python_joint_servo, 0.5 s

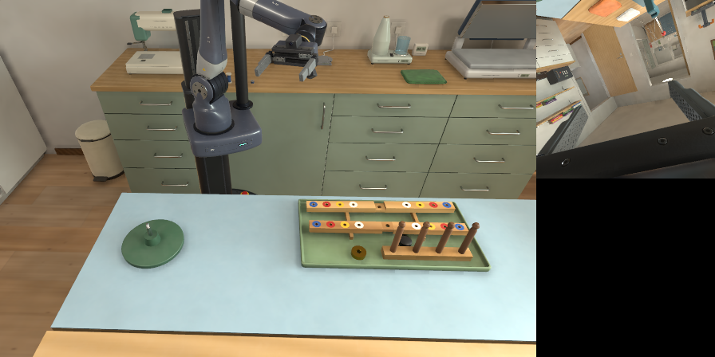R joints -44 16 89 -81 86 -71, 498 117 419, 70 -69 -17, 71 70 8, 110. Torso joints 511. Base. Camera 1268 -171 766, -73 24 -64, 32 95 -1
arm.servo_j([-0.764, 0.285, 1.548, -1.409, 1.497, -1.233])
arm.gripper.move(0.110)
torso.move(0.511)
base.move(0.000, 0.000, 0.000)

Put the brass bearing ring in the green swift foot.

arm.servo_j([-0.761, 0.281, 1.551, -1.409, 1.494, -1.233])
base.move(0.044, 0.086, -0.132)
